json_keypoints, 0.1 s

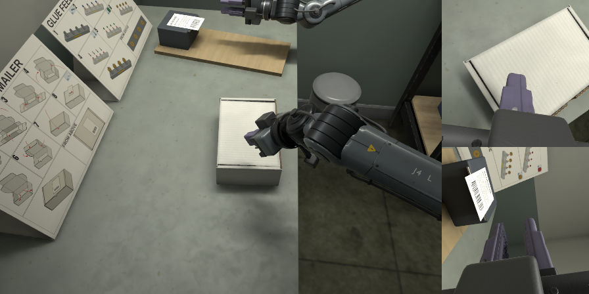R 640 -482 159, 95 -31 -6, 6 -2 100, 24. L 601 92 151, 42 -52 -74, -72 -69 7, 0. Base. Camera 689 629 791, -2 -63 -78, -100 3 0
{"right": {"points": [525.6, -444.9, 166.7, 638.3, -481.4, 137.4, 640.9, -482.2, 181.1]}, "left": {"points": [550.2, 153.6, 240.6, 593.7, 84.6, 152.0, 608.2, 98.4, 150.6]}, "base": [0.0, 0.0, 0.000]}

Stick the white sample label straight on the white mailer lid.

{"right": {"points": [528.5, -453.5, 166.9, 640.9, -490.4, 137.4, 643.6, -491.3, 181.1]}, "left": {"points": [551.0, 157.2, 240.9, 592.2, 86.2, 152.7, 606.5, 100.0, 150.6]}, "base": [0.1, 0.1, 0.000]}
